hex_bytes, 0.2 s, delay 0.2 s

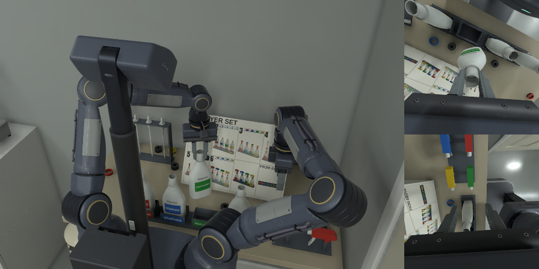R 236 754 843, 0 100 0, -20 0 -98, 52. L -12 775 996, 0 100 0, -100 0 -9, 25. Base. Camera 1891, 0 57 82, 100 1 0

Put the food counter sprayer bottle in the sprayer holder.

80080080080080080086A8F578B81C7F6808A69FFF800800800
